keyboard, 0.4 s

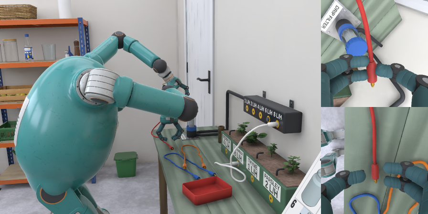R 30 459 1411, 0 100 0, 95 0 31, 25, tips 0 -21 130, 12 20 130, -12 21 130. L 130 296 1595, 59 80 16, 51 -51 69, 7, tips 0 9 127, 12 -15 129, -12 -15 129. Base. Camera 497, -1 20 98, 100 3 0

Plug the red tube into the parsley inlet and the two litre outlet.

R> d2 f13 s4 L> x7
